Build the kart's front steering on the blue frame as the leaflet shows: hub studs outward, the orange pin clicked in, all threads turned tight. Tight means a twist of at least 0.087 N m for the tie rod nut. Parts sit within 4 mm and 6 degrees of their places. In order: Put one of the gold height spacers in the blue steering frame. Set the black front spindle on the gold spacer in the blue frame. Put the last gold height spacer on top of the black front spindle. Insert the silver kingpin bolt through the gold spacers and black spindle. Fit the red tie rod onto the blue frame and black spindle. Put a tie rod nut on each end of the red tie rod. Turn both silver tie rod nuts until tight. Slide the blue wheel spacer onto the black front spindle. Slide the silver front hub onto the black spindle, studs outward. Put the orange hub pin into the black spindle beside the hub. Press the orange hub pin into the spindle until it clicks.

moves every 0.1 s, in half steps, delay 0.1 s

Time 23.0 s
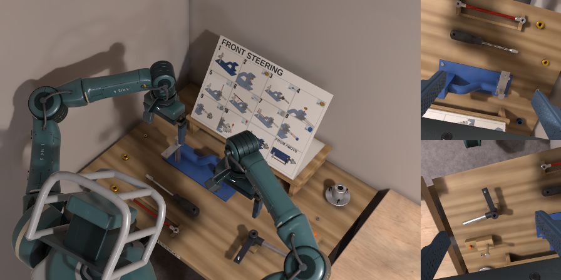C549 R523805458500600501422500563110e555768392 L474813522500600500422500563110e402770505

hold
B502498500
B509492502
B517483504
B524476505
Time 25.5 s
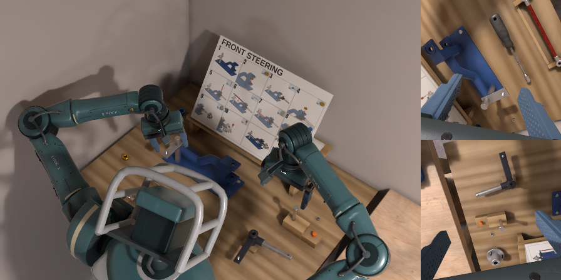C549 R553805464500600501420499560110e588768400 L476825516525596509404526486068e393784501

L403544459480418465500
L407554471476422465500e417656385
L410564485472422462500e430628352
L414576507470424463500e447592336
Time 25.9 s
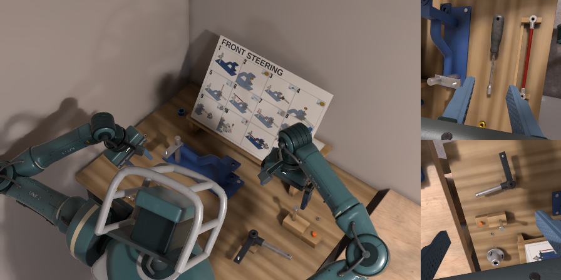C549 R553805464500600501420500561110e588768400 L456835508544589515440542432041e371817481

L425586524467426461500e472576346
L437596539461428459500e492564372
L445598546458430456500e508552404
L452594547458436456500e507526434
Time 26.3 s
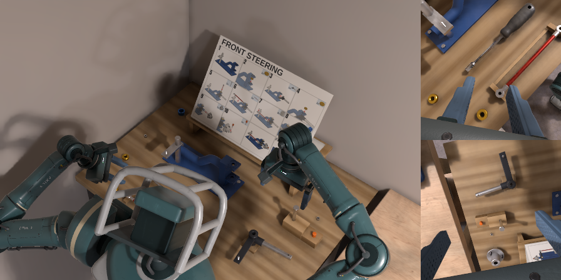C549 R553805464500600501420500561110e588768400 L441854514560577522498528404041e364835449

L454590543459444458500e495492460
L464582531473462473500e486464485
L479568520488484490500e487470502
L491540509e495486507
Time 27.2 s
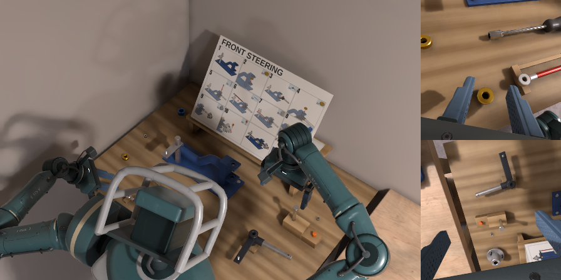C549 R553805464500600501420500560110e588768400 L432876523570567526536499407041e363833440

L502522504503500501500
L502528504
L501526502500500500460e499498507
L500518500500500500460e497492508
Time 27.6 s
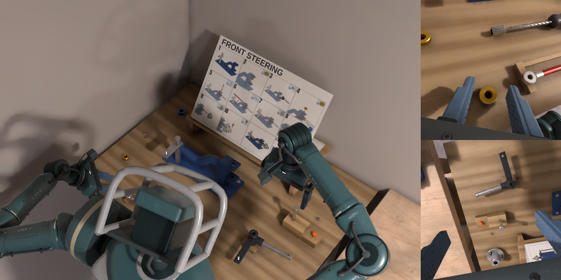C549 R553805464500600501420500560110e588768400 L432880524569567527536501407041e363834441

L500508500500500500461
L502500499500500500500
hold
hold
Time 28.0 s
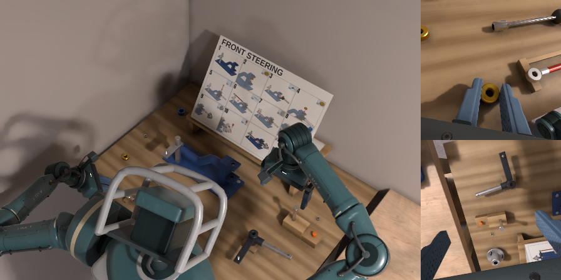C549 R553805464500600501420500561110e587768400 L432882524569567527536500407023e362833442

hold
L508480498498498501500
L521456496496494502500
L532458497493482508500
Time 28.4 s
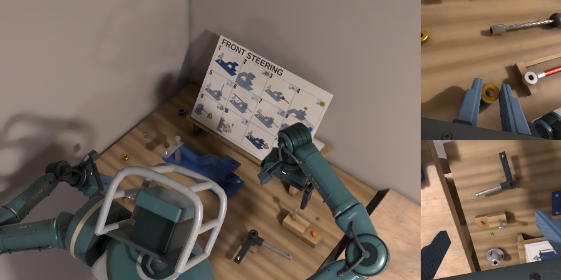C549 R553805464500600501420500560110e587768400 L434879524569567527537500407023e362832442

L540478495486470512500e486434538
L546490495484462513500e493440553
L550492493484458513500
L548492494486456512500
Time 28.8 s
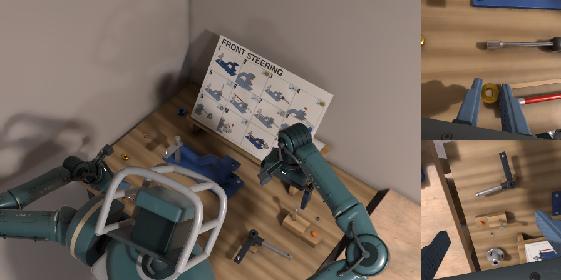C549 R553805464500600501420500560110e587768400 L443875522556576533556495418023e360821449

L546492495487454509500
L548492494488452511500
L553490494489448510500
L555488493492444511500
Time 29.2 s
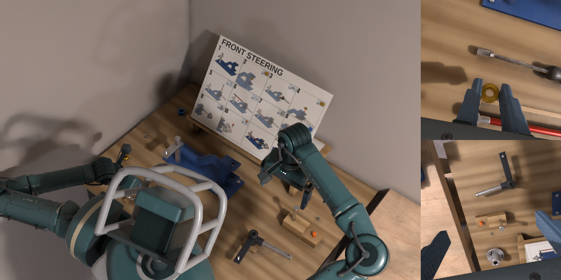C549 R553805464500600501420500561110e587768400 L453873520535584541581494442023e363818466

L553488494494442510500
L553488494498440510500e626430647
L555488490500440509500e646450626
L565488487503436510500e670464611
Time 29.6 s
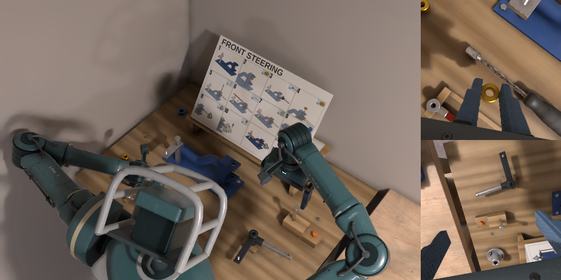C549 R553805464500600501420500561110e587768400 L466871518505587549599501487023e391804504

L569486486507432510500
L571482485513430509500
L572482484518428509500e681488530
L574482483523430511500e682472505
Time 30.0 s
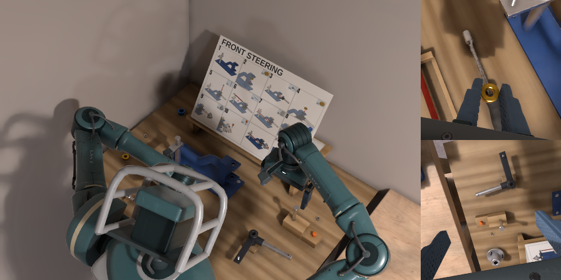C549 R553805464500600501420500561110e588768400 L479868515476583551594507532023e421801516

L575480485528436511500e672458481
L580482489531442509500e661454459
L589486494526452507500e648462443
L604486502515474504500e624478440
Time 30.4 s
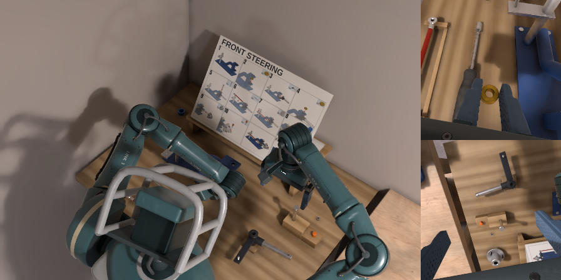C549 R553805464500600501420500561110e587768400 L496864513446569548569503573022e459793513

L613490510e604490439
L615496519e592514443
L613500524e582536445
L601506527500502500500e574546443
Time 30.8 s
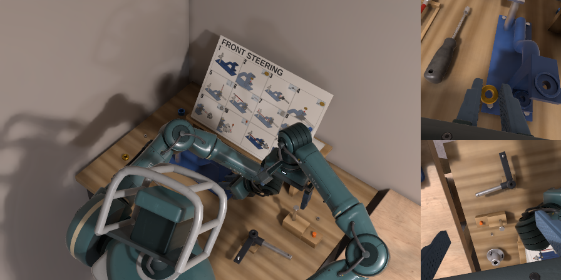C549 R553805464500600501420500561110e587768400 L523862515442567546563500578022e487794497

L578510530e554552452
L530522534e520544486
L491528531e492520511
L484518522e488508515
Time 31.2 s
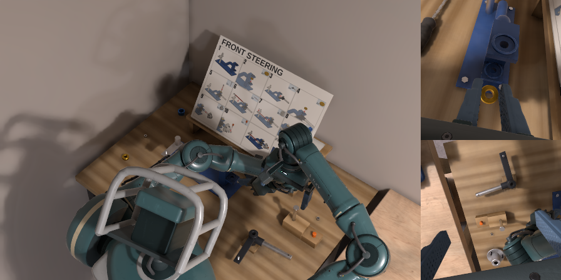C549 R553805464500600501420500561110e587768400 L532866521442567547563500578022e494801491

Le496504506
L500502500
hold
L497502504
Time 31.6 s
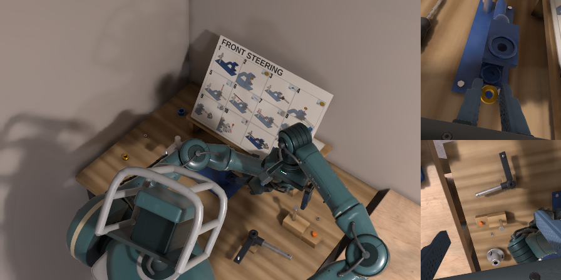C549 R553805464500600501420500561110e587768400 L531867522442567547563500577022e493802492

L488506511499500498500
L478510518
L473508522497500499500
L475506522
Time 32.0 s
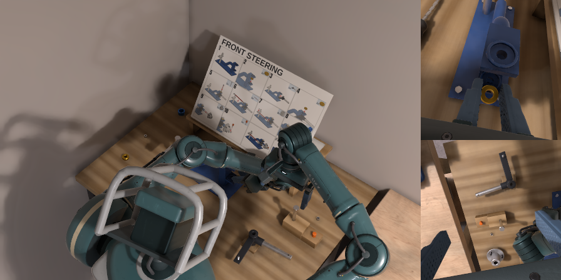C549 R553805464500600501420500560110e587768400 L528868525443567547563500577022e491802495

L481504516
L488506511
L492510506
L496512502
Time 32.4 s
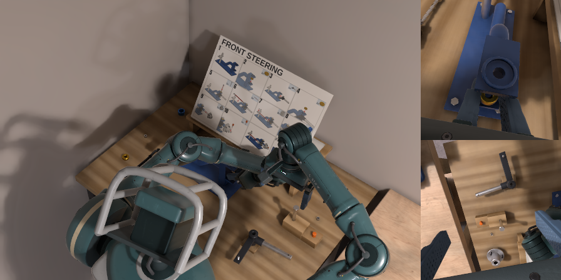C549 R553805464500600501420500561110e587768400 L525869528443568546563500577022e487801498

L498514501
L500516500
hold
hold
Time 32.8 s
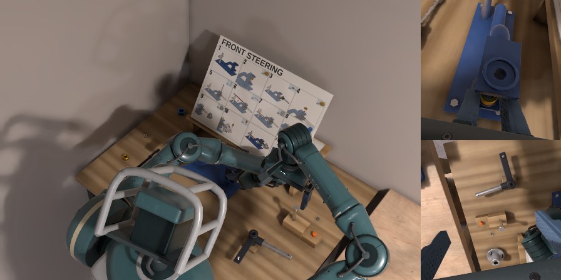C549 R553805464500600501420500560110e587768400 L524869528442567547563500578022e487802498

L500518500497500499510
hold
hold
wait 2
L499510503
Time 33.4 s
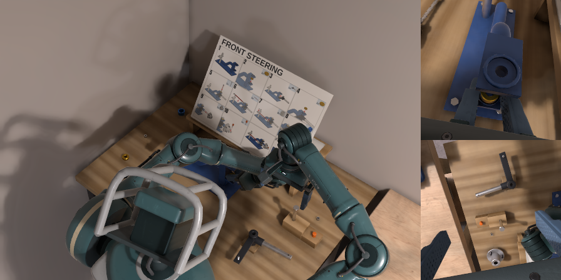C549 R553805464500600501420500561110e587768400 L524870528442567546563501578029e488802498

hold
hold
R500514504502510504460 L507502501
R494552510506536517460 L526486485
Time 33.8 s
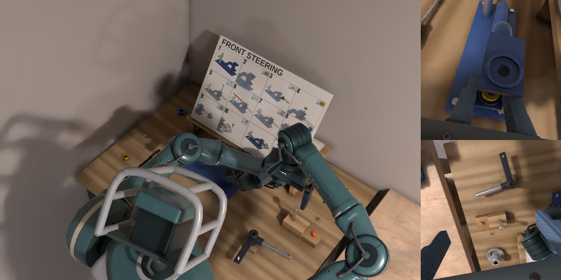C549 R553805464500600501421499561110e587768400 L524870527442567546563501578032e487802498

R488588513510562529460 L541466466498500496500
R486604512509576536460e542552468 L537452459491500487500
R480608514505580542461e538554465 L520454463481500476500
R479608517501578547500 L503464474471500465500
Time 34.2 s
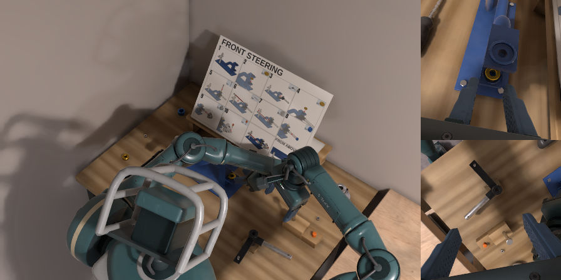C549 R550824467481597512459481589075e594776395 L531863521447573543563500577032e490799495

R482608518497576547500 L495470478466500459500
R484606517491574549500 L492470479465500457500
R483604515487570554500 L489470483464500455500
R485600514484564553500 L486472489464500455500
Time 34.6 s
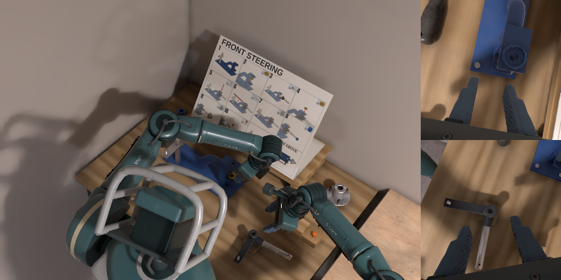C549 R546847471457587526521482596050e601791389 L530856516473594522564500577032e474790505

R488594513484552544500e509560491 L475472499467500461500
R493582508490530525500 L454472516474500471500
R497562504 L435474535484500481500
R498534501 L420480554
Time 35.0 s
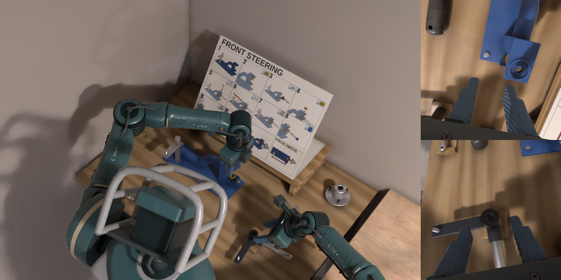C549 R544866473445576534552500585050e603804387 L523850517499600501564500577032e451790514

L413488564
L423494561
L441496548
L468498525
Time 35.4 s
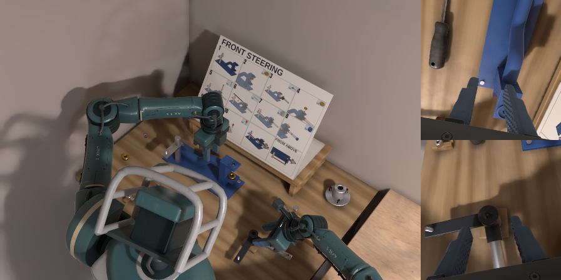C549 R544869473445576534552499586050e603807388 L506847530501600500564500577032e433791516

hold
hold
hold
R502520499
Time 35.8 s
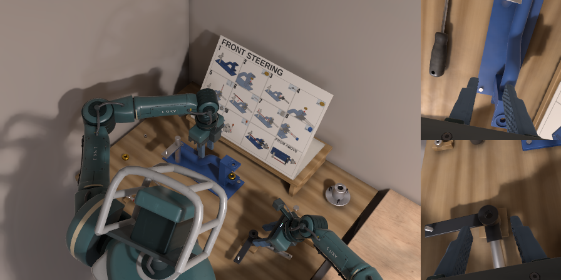C549 R544869473445576534552499586050e603806388 L504847532500600500564500577032e430792516

R502538499
R502544499
R501536502502500499460
R500522500502498499460
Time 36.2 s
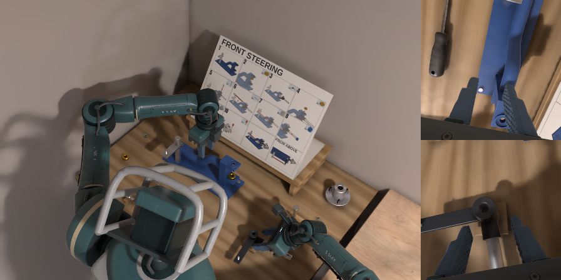C549 R545876473445576534552499586050e603810389 L504847532500600500564500577032e430792516

R500506500500500500460
R500500500500500500463
hold
hold
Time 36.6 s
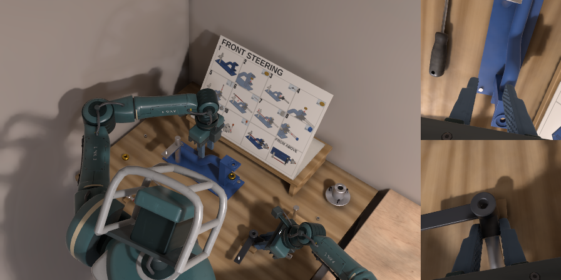C549 R544878473445576534551499586023e603811389 L504847532500600500564500577032e430792516

R501494502
R501470502
R500442500
R500428500
R501434506500502500500e499464498
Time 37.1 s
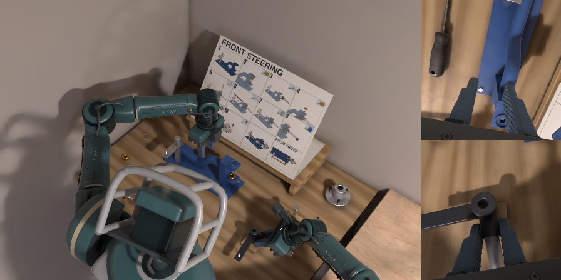C549 R544872473445577534551499586022e603809388 L504847532500600500564500577032e430792516

R500458536500506500500 Le504490498
R497484573498514501500
R497496600501518502500
R495498614501518502500
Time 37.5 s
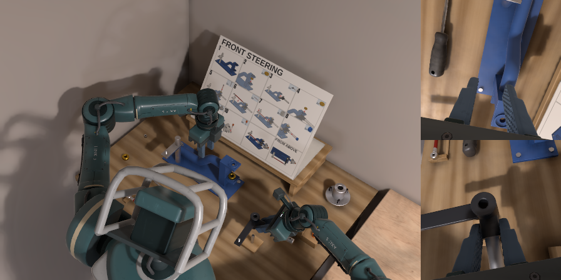C549 R544863480447577536555499583022e601803393 L504847532500600500564500577032e430790515

R495498619500512500500
R494498617
R489500599
R481502581
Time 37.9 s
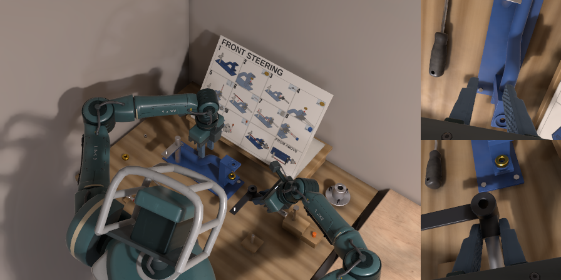C549 R543863505450577540562500578022e593806413 L504847532500600500564500577032e430790515

R472508559
R467510541
R477508521
hold
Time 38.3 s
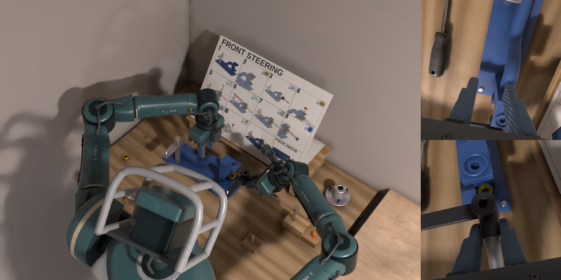C549 R538865519450577540562499578022e583810425 L504847532500600500564500577032e430790515

hold
R502498499
hold
R496500502
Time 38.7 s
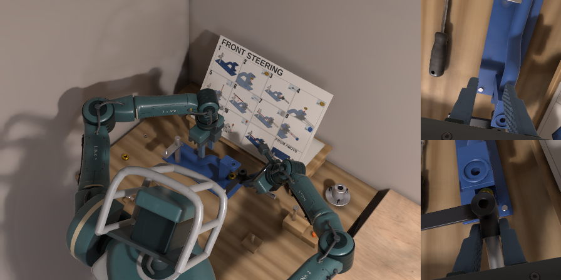C549 R537866520450577541563499578022e582810426 L504847532500600500564500577032e430790515

R494502501502502499500
R492502502
R493498504
R494494505
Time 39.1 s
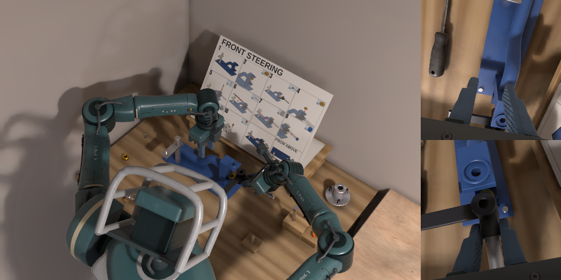C549 R536866520451577542563498577022e582810426 L504847532500600500564500577032e430791515

R492494506
R490494507
R488496508
hold
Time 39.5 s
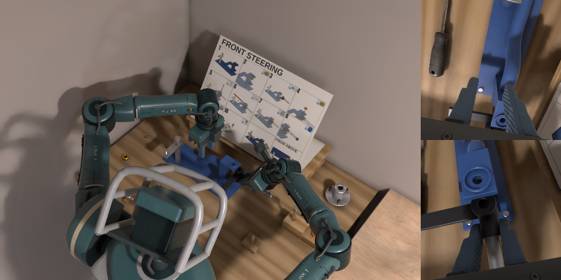C549 R534866522451577542563498577022e580810428 L504847532500600500564500577032e430791515

R498498501
hold
hold
R492498506
R484498513
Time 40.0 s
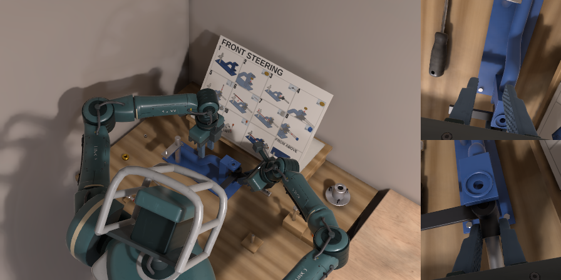C549 R533866523451577542563498577022e579810429 L504847532500600500564500577032e430791515

R482498513
R488498511
R492498506
hold
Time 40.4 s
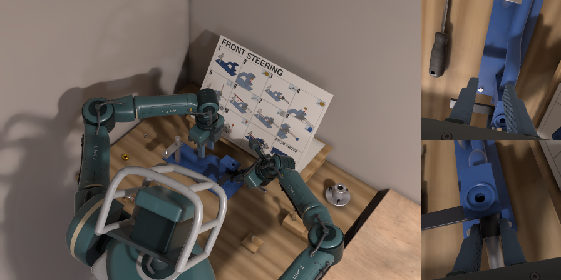C549 R530866525451577542563498578022e576810431 L504847532500600500564500577032e430790515

hold
R500500500500500500516
hold
hold
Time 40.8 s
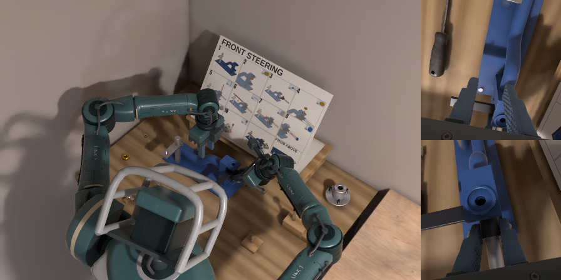C549 R529866526451577542563498577027e576810432 L504847532500600500564500577032e430790515

hold
R503498496
R515478486
R531458473e529464474 Le500498500
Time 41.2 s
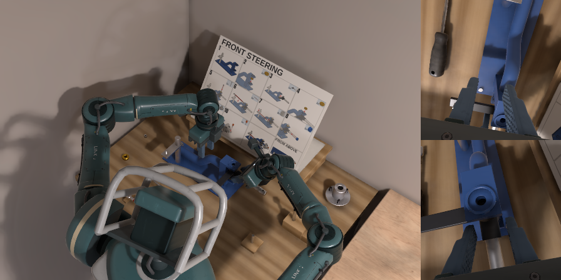C549 R530865525451577542563498578038e576810431 L504847532500600500564500577032e430791515

R546454461496500497500e537456463 L500498500
R556460447493502495500
R565474434488504490500
R574484425487506487500
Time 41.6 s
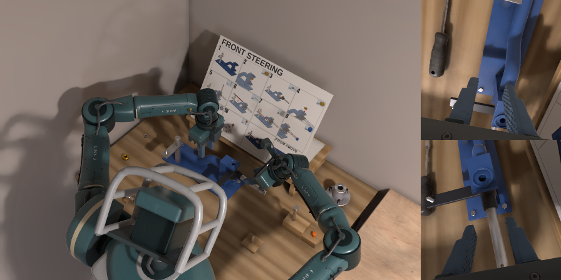C549 R540856516454579540564499577038e584802424 L504847532500600500564500577032e430790515

R579490420483506484500
R579490420483506484500
R577490421483506484500
R575490422483508484500
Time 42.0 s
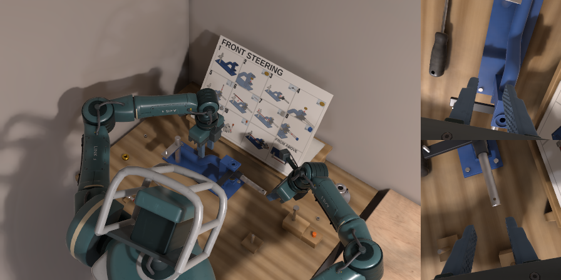C549 R557853498465588532568500573038e593794410 L504847532500600500564500577032e430790515

R571492428483506484500e517468449
R561492438487506487500e512472456
R536496464492504493500
R512500487
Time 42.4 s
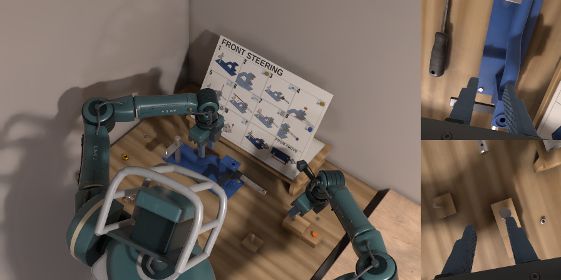C549 R571851484476594525572500570038e597788399 L504847532500600500564500577032e430790515

hold
hold
hold
hold
B501501505
